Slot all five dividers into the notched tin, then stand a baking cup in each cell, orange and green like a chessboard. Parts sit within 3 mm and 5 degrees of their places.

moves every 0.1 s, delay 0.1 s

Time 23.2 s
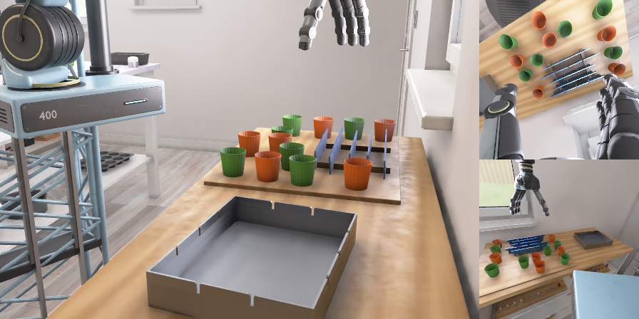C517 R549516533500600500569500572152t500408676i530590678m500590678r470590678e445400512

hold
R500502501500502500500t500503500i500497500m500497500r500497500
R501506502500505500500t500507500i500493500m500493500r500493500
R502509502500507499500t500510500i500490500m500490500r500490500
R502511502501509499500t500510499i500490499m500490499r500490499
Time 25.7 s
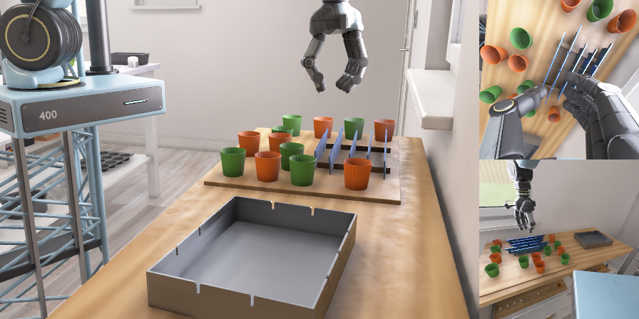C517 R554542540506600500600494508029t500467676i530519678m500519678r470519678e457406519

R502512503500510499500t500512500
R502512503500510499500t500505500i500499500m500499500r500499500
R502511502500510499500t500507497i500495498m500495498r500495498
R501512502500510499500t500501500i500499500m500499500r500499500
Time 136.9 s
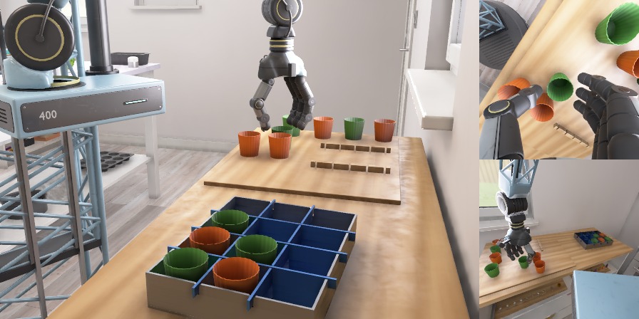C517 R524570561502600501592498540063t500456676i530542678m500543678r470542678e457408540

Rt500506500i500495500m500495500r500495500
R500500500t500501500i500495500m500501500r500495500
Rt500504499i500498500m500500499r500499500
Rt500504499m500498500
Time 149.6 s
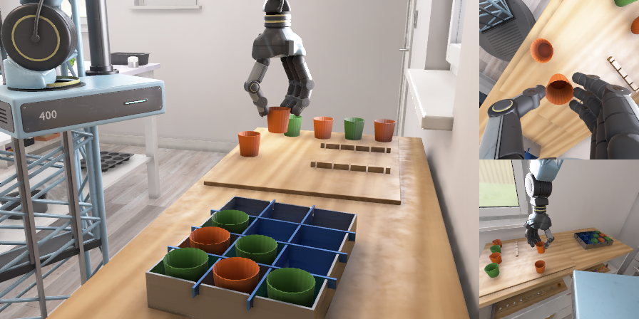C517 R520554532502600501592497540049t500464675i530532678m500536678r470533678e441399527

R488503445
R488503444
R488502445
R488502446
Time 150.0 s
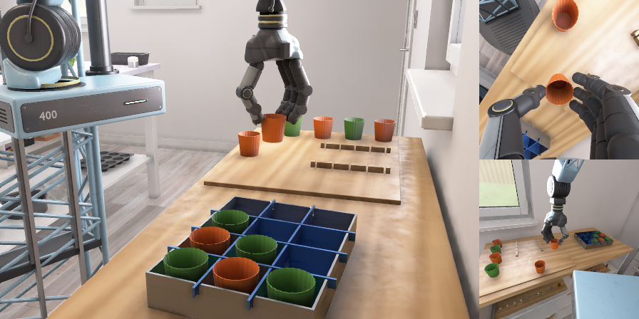C517 R516554513502600501592498540049t500464675i530532678m500536678r470533678e439398519

R489503445
R489503445
R489503445
R488502446e504503483
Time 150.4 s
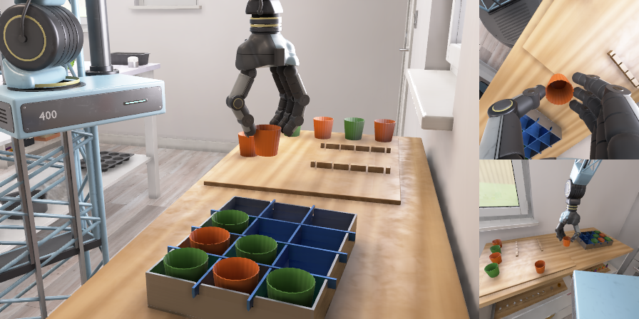C517 R512556490502600502592497540049t500464675i530532678m500536678r470533678e439398511

R488502445e505504483
R489502445
R489503445
R488503446
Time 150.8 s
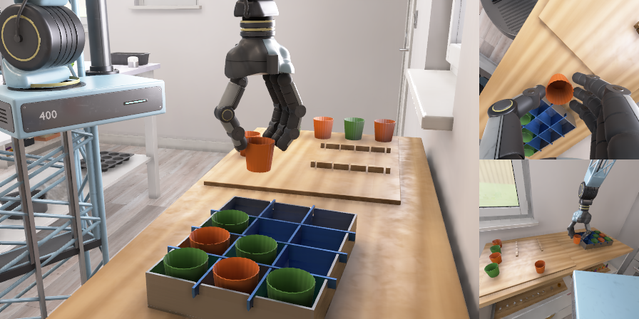C517 R507557465502600502592498540049t500464675i530532678m500536678r470533678e441400503

R488503447
R490502453
R492501463
R495500477
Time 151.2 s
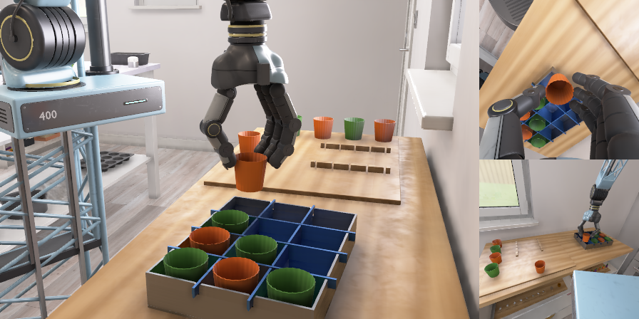C517 R503558444502600502592498540049t500464675i530532678m500536678r470533678e443402493

R498500490
hold
hold
hold
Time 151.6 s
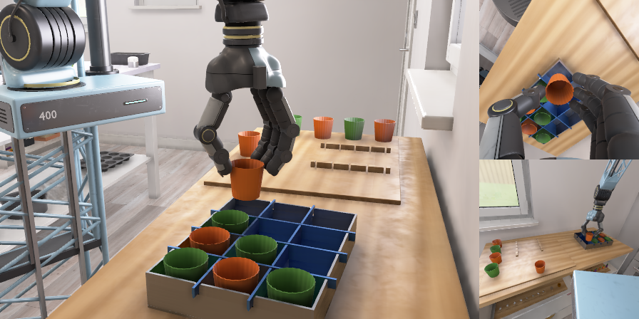C517 R502558438502600501592498540049t500464675i530532678m500536678r470533678e443403490

R500511500
R500522500
R500528500
R500526499
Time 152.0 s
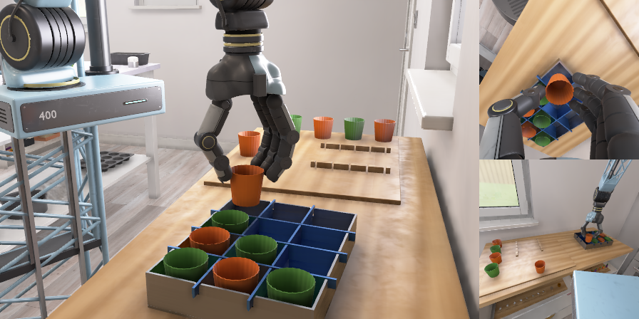C517 R502561438502600501592498540049t500464675i530532678m500536678r470533678e446405489

R500521500
R500517500t500502500m500496499e512508495
R500509500t500501500m500499500
Rt500499500m500501500
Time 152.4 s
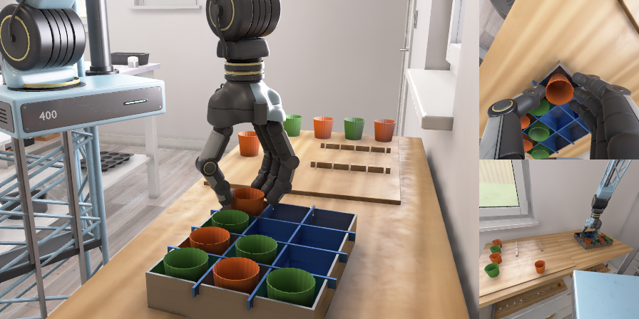C517 R502571438502600501592498540049t500464676i530532678m500536678r470533678e451409485

Ri500501500r500501500
Rt500499500i500502500m500501500r500502500
Rt500499500m500501500
Rt500496500i500504500m500503500r500504500
Rt500493500i500509500m500506500r500508500
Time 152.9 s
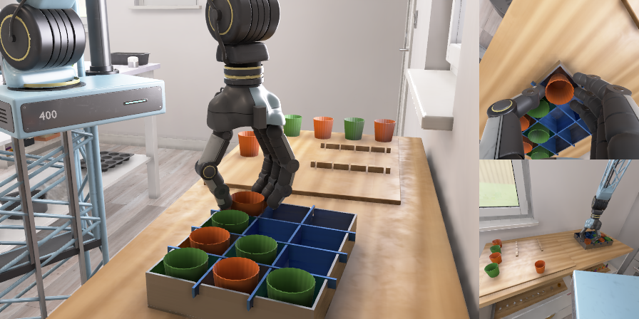C517 R502572438502600501592498540052t500462676i530534678m500538679r470534678e452409485

Rt500493500i500509500r500508500
Rm500503500
hold
Ri500501500
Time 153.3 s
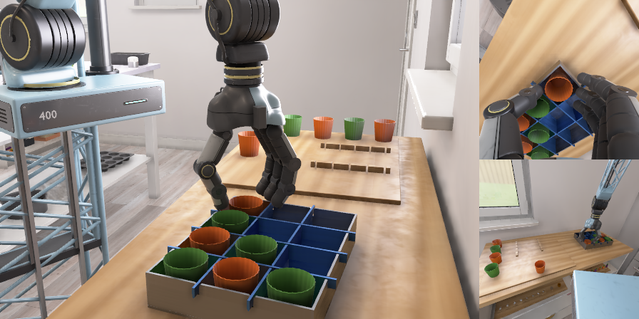C517 R502572438502600501592498540064t500456676i530543678m500543679r470542678e452409485

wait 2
R500488500
R500477503
R501471518
R501476536
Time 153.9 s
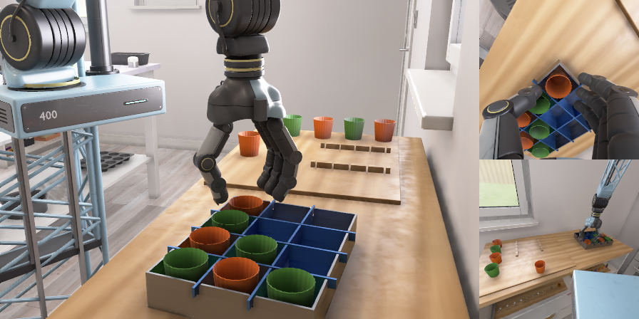C517 R502568438502600501592498540064t500455676i530543678m500543679r470543678e449407487

R502486550
R501495556
R501501558
R502501558
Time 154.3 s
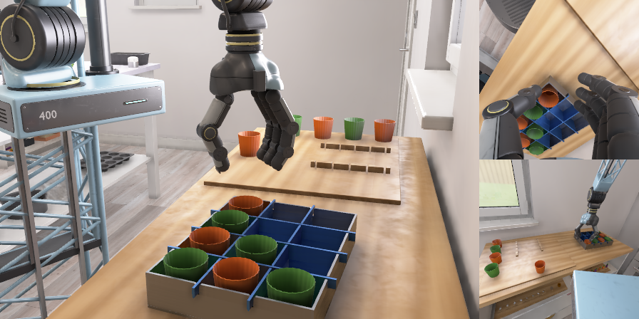C517 R503561456502600501592498540064t500455676i530543678m500543679r470543678e443401498

R502501558
R502501557
R502501557
R502501558
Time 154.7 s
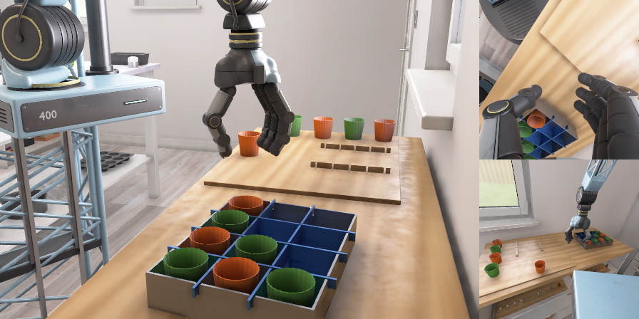C517 R503562476502600500592498539064t500455676i530543678m500543679r470543678e440399508

R502501558
R501501557501501500500e497498524
R502500557
R502500558
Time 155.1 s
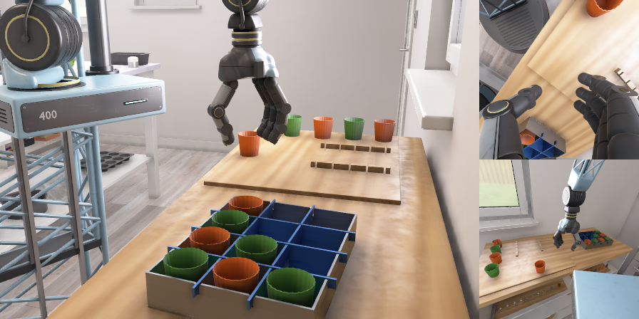C517 R503562503502600500592498539064t500455676i530543678m500543679r470543678e438397517

R502501558
R501501557
R501501556
R502501554
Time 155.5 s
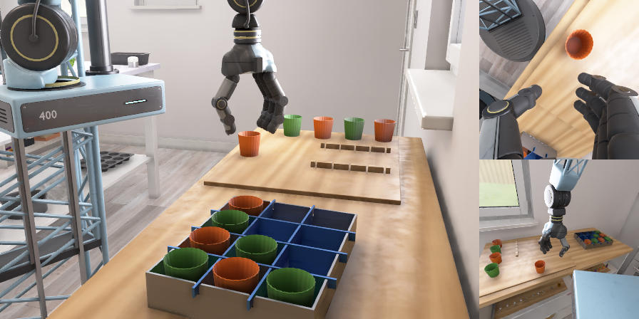C517 R504563526502600500592498539064t500455676i530543678m500543679r470543678e437397526

R502501545
R501500533
R500499517
hold
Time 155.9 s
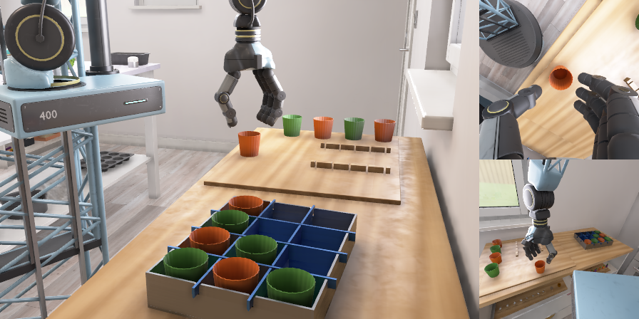C517 R504563545502600500592498539064t500455676i530543678m500543679r470543678e438398533

hold
hold
hold
R500507500
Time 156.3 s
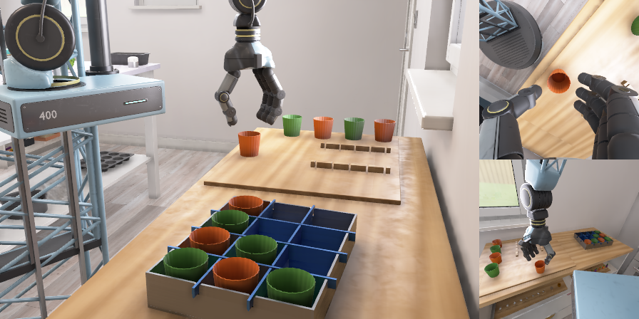C517 R504563546502600501592498539064t500455676i530543678m500543679r470543678e438398533

R500514500
R500519500
R499517500t500502500i500498500m500498500r500498500
R499515500t500505500i500495500m500494500r500495500
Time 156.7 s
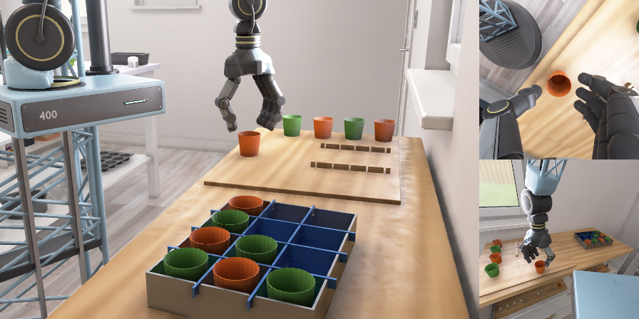C517 R504567546502600501592498539064t500455676i530543678m500543679r470543678e442400534

R499512500t500508500i500491500m500491500r500492500
R500507500t500510500i500495499m500494499r500495500
Rt500505500i500495499m500494499r500495500
Rt500499500i500495500m500499500r500495500
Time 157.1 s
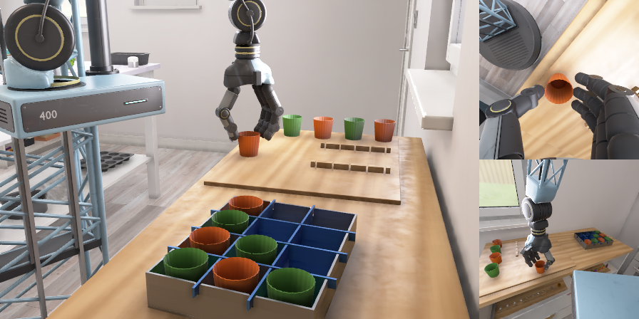C517 R504573546502600501592498539051t500461676i530536678m500536678r470537678e446402535

Rt500501500i500499500m500497500r500499500
Rt500504499
Ri500501500r500501500
Rt500505499i500499500m500496499
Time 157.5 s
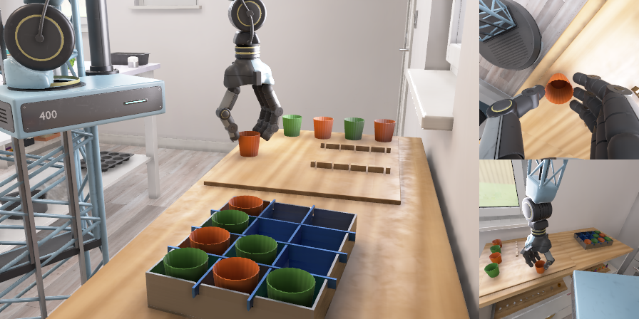C517 R504572546502600501592498539050t500462676i530534678m500536678r470534678e446402535

R500495500r500499500
R500485500
R500472499
R499459498m500495499
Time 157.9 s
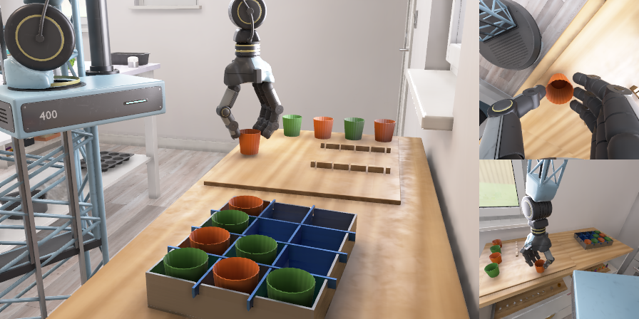C517 R504570546502600501592498539049t500464675i530533678m500536678r470534678e444401535

R500459487
R501469468
R502484451
R503495444e496498486
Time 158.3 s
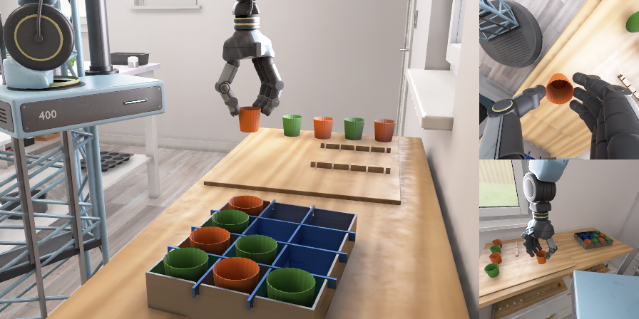C517 R504555541503600501592497539049t500464675i530533678m500536678r470534678e431395529

R502500444
R502502444
R503502443
R502503443
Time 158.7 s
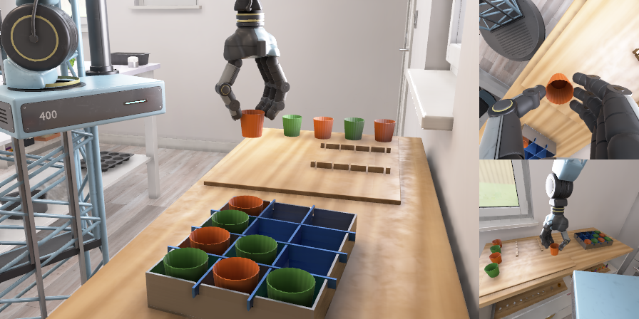C517 R505554521502600502592497539049t500464675i530533678m500536678r470534678e431395523

R502503443
R503503444
R503502443
R502502444
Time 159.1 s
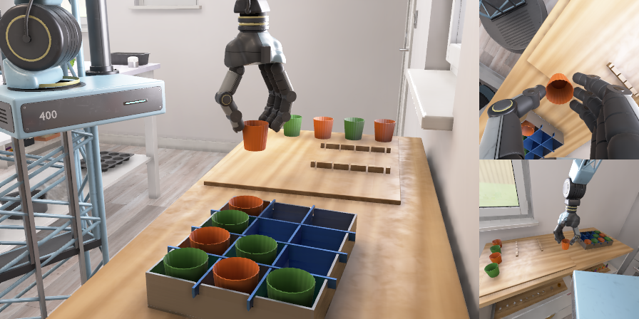C517 R507555495502600502592497539049t500464675i530533678m500536678r470533678e435396515

R502502443
R502502443
R503502443
R502502444e515509480
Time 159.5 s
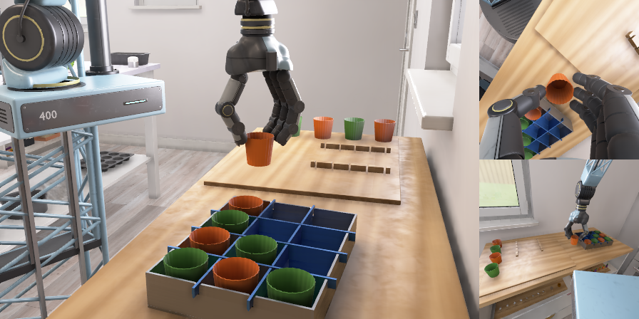C517 R508556472502600502592498539049t500464675i530533678m500536678r470533678e440399507

R502502444e516510480
R503502444
R502502443
R502502443
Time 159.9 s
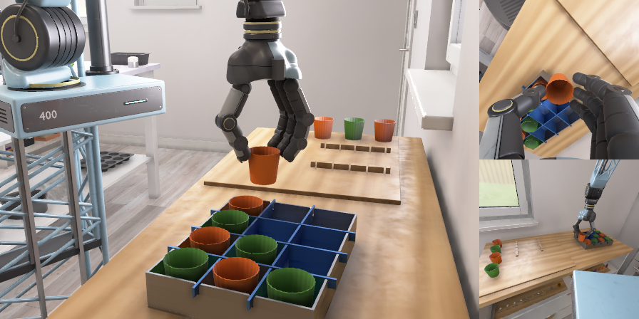C517 R510557449502600502592498539049t500464675i530533678m500536678r470533678e447403498

R502502444
R502503446
R502502452
R502501462
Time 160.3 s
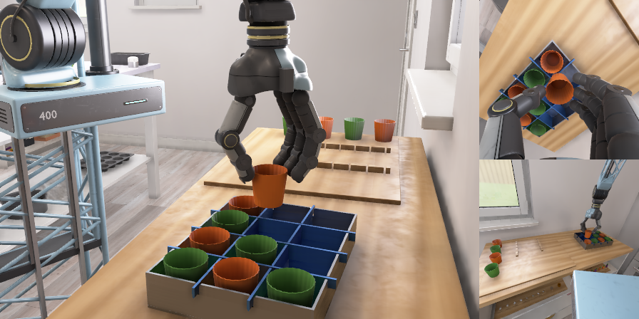C517 R511558427502600502592498539049t500464675i530533678m500536678r470533678e452409486

R501500476
R500500490
R500500498
hold
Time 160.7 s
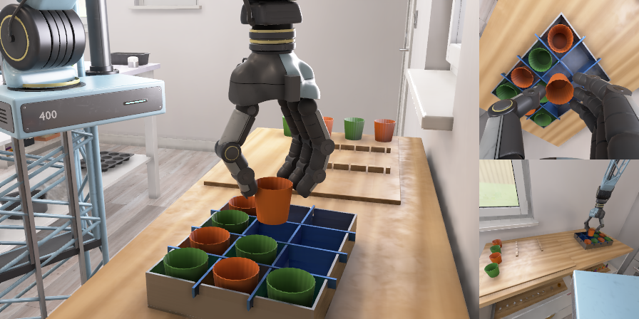C517 R511558415502600502592498539049t500464675i530533678m500536678r470533678e454412480

hold
R500511500
R500521501499499500500
R500527501
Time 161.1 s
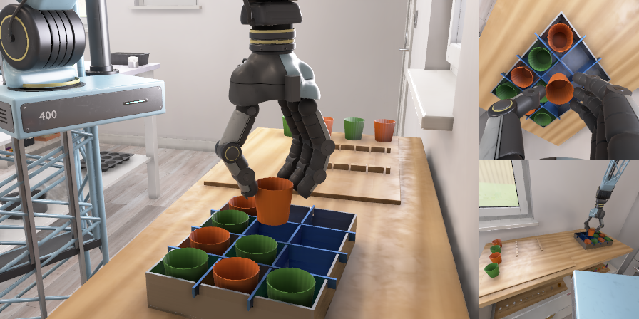C517 R512559415502600501592498539049t500464675i530533678m500536678r470533678e454412480

R500525501e512510493
R499521501e511509494
R500517501t500502500m500496499e508508495
R500509500t500501500m500499500e504505497
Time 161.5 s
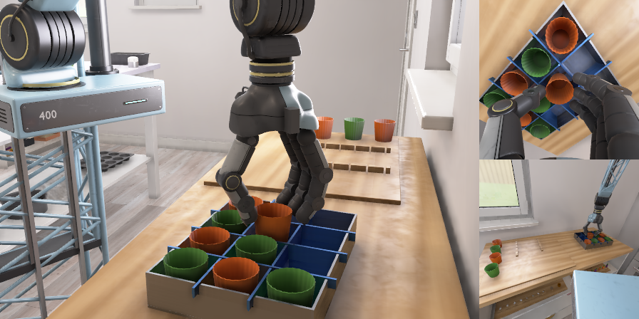C517 R512570416502600501592498540049t500464675i530533678m500536678r470533678e459416477

Rt500499500m500501500
Ri500501500r500501500
R500500500t500499500i500502500m500501500r500502500
Rt500499500m500501500
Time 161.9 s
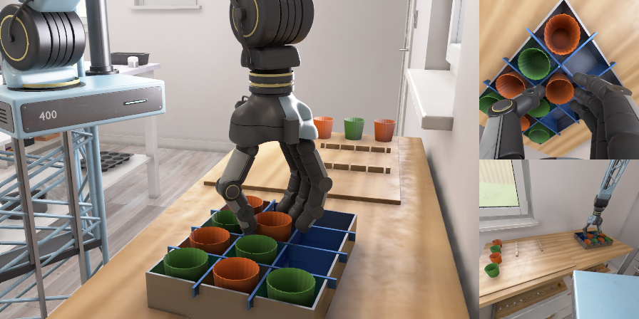C517 R512572416502600501592498539052t500462676i530533678m500537678r470534678e460418476

Rt500496500i500504500m500503500r500504500
Rt500493500i500508500m500506500r500508500
Ri500508500
hold
hold
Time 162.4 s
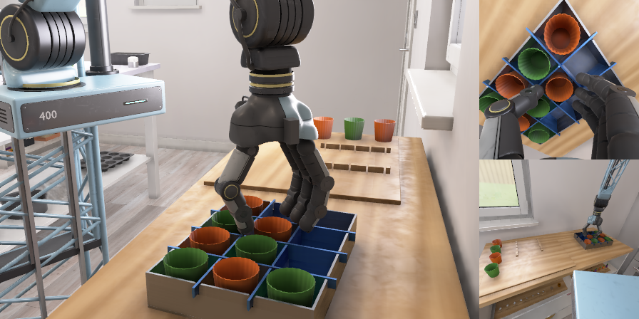C517 R512572416502600501592498539061t500457676i530540678m500542678r470541678e460418476

hold
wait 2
R500488500
R500476504
R503470520500499500500
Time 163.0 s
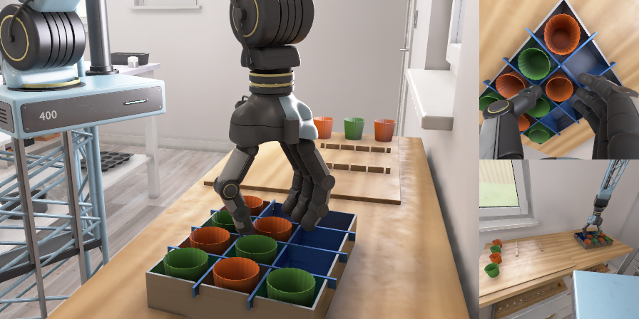C517 R512571416502600501592498539064t500456676i530543678m500543678r470542678e460417477

R505476538500498500500
R508487551500497500500
R508495556501497500500
R508500558501497500500
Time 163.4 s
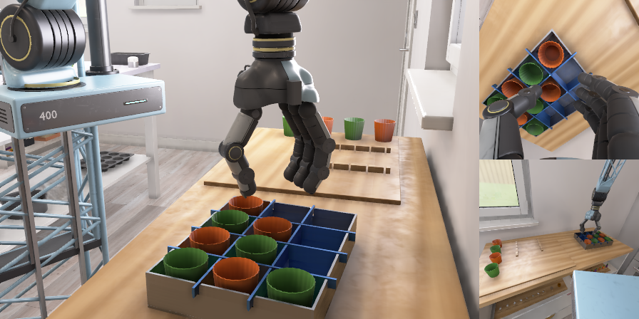C517 R513561429502600500591498542064t500456676i530543678m500543678r470542678e454410486

R509501559501496500500e498491529
R508500559500496501500e498492529
R508501558500496501500e497493527
R508501558500496500500e496494525
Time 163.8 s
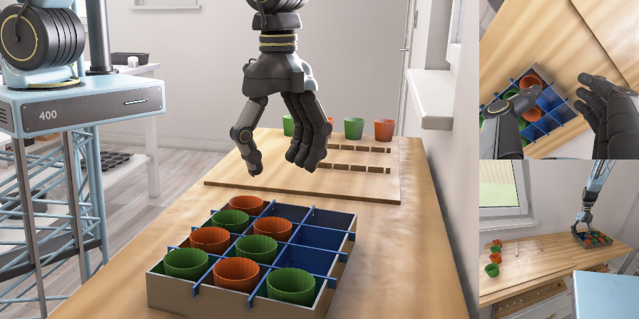C517 R516561452502600501589498546064t500456676i530543678m500543678r470542678e452406498

R508500558501496500500e497494524
R509500559501497500500
R509500558501497500500
R508501558501496500500
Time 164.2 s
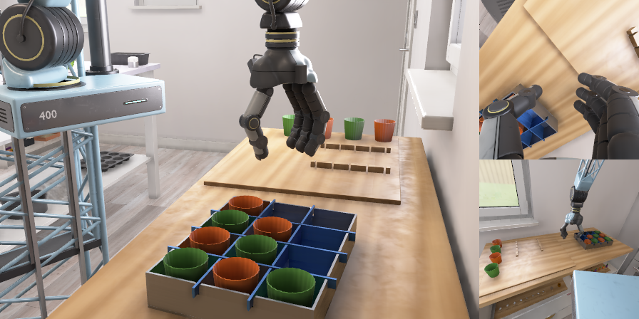C517 R519561476502600501586498551064t500456676i530543678m500543678r470542678e451403508

R508500558500496500500
R508501558500496500500
R508500558501496500500
R508500558501496500500
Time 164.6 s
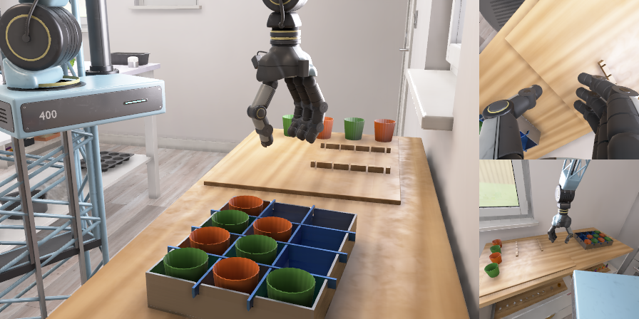C517 R522562497502600501584498554064t500456676i530543678m500543678r470542678e450403517

R509500558501496500500e502502525
R509501558500497500500
R509501558500497500500
R508500558501496500500
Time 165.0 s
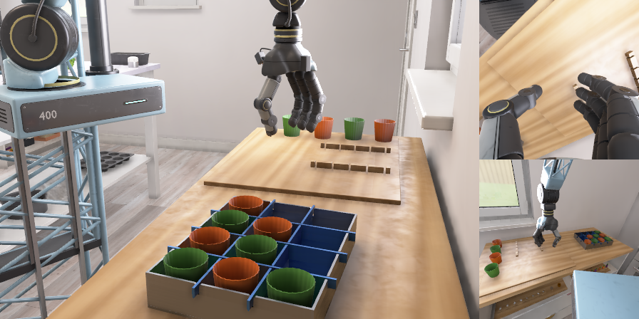C517 R525562524502600501581498559064t500456676i530543678m500543678r470542678e451403527

R508500558501496500500
R508500558501496499500
R509500559501496499500
R508500558501496500500
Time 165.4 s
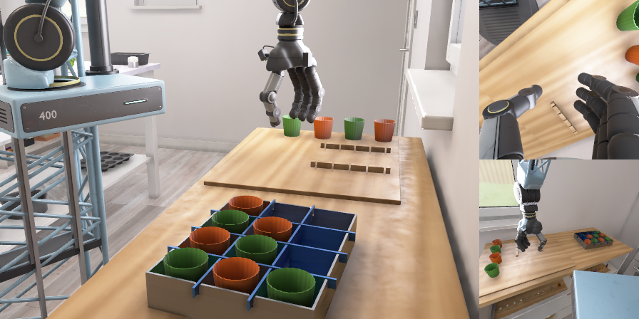C517 R528562547502600501577498563064t500456676i530543678m500543678r470542678e452405536

R509500558500496500500
R508501558500496500500e506510528
R508501558501496500500e505511529
R508500557501497499500e506511527
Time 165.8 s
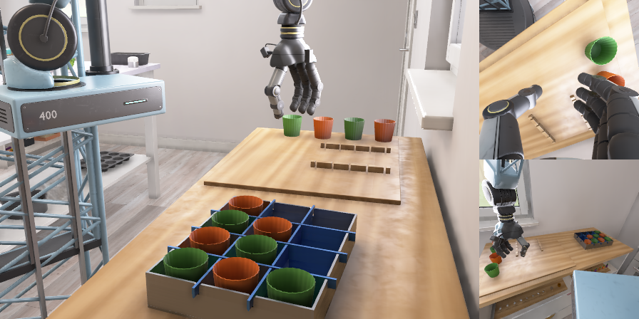C517 R532562571501600501574498568064t500456676i530543678m500543678r470542678e454409547

R508500555501497499500e506511524
R506500545
R504501533500498500500
R502500517
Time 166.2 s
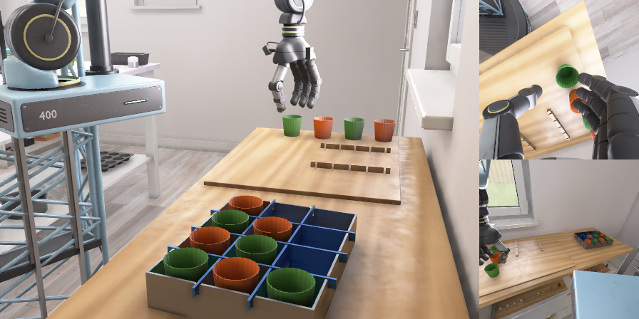C517 R534563593502600502571498570064t500456676i530543678m500543678r470542678e457413557

hold
R500499500
R500499499
hold
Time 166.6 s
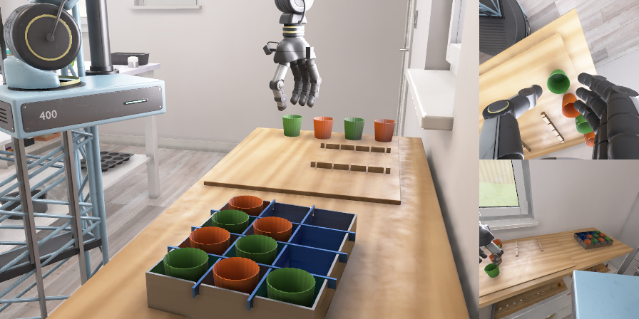C517 R535563597502600501570498571064t500456676i530543678m500543678r470542678e457414560

R500504499
R500510499
R499516499
R499517500501500500500
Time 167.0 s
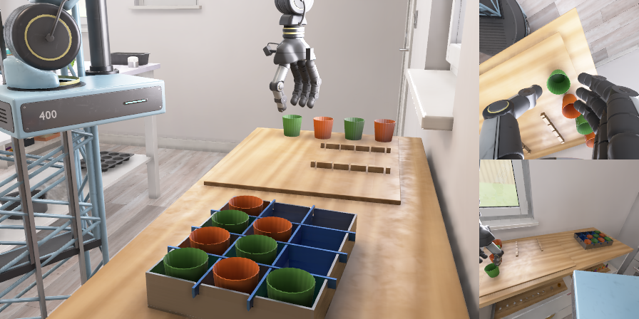C517 R535564597502600502570498571064t500456676i530543678m500543678r470542678e458415560

R499516499t500503500i500497500m500496499r500497500
R499514499t500507500i500493500m500493499r500493500
R499510500t500510500i500490500m500490500r500490500
R499505500t500502500i500499500m500499500r500499500
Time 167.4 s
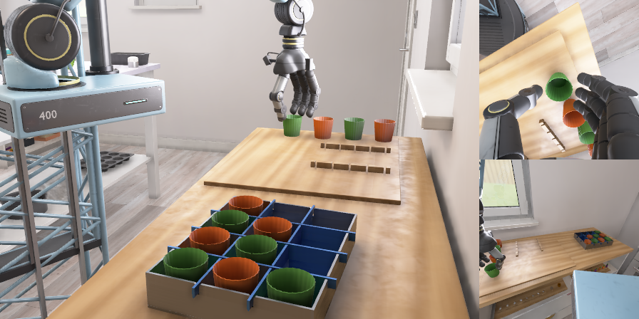C517 R535570597502600502570497571062t500457676i530542678m500542678r470541678e461418561

Rt500504500i500499500m500498500r500499500
hold
Rt500504499i500498500m500497500r500498500
Rm500497500
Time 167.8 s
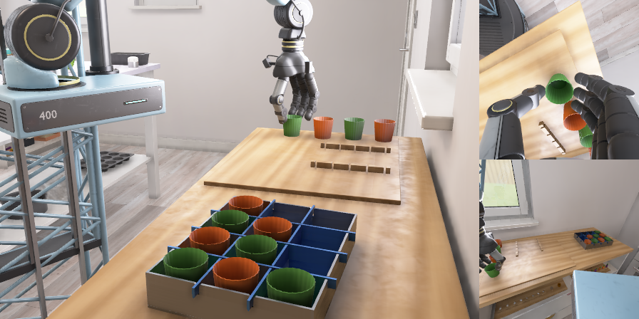C517 R534572597502600502570497571052t500462676i530536678m500538678r470536678e462418561

Ri500498500m500496500r500498500
R500498500t500503500
R500490500
R500479500i500499500m500495499r500499500
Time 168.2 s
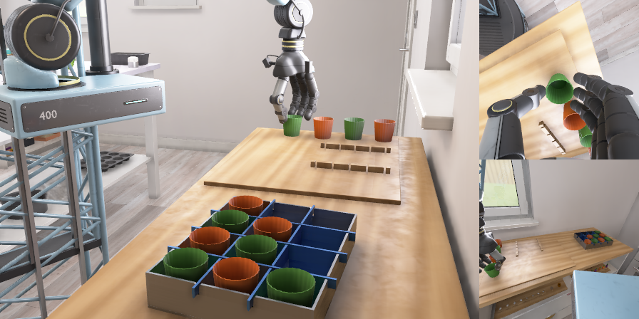C517 R534572597502600502570497571051t500463675i530535678m500538678r470534678e462418561

R500465498
R499456493
R497462477500502500500
R495475459500503501500
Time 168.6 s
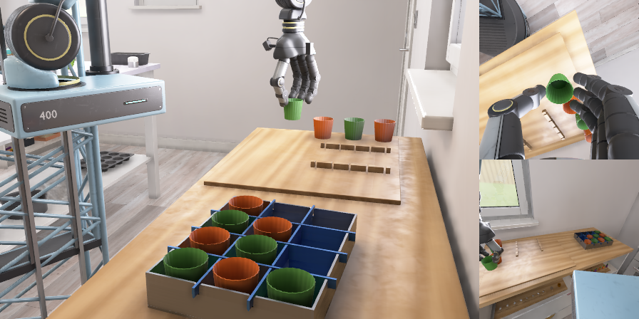C517 R535558596502600503570497571051t500463676i530534678m500537678r470534678e456413557

R494490447500504501500e487486478
R494498443499504500500
R492501444499504500500
R492502443499504501500
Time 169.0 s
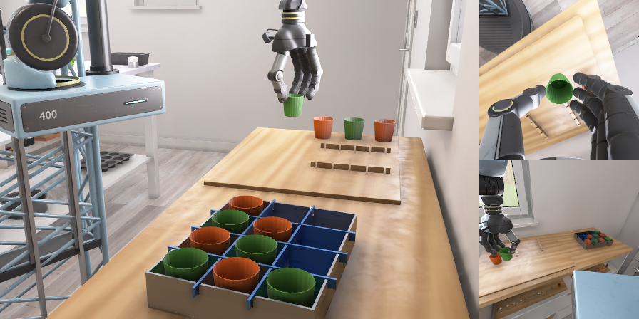C517 R532554575502600502574497567051t500463676i530534678m500537678r470534678e450406548

R494502442500504500500
R494502443500504500500
R493501444500504500500
R493502444499504501500
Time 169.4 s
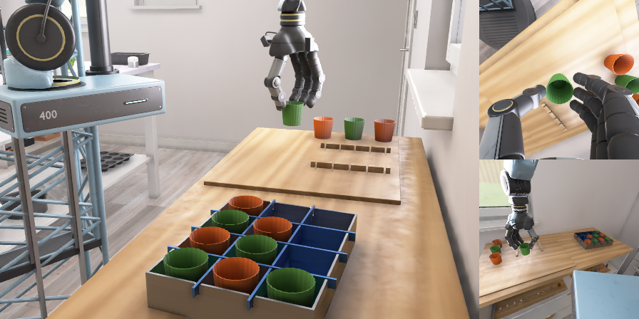C517 R530554552502600503578497563051t500463676i530534678m500537678r470534678e448403538

R493502444499504501500
R493502444499504500500
R493501443500504500500e497498483
R492502443500504500500e499499484
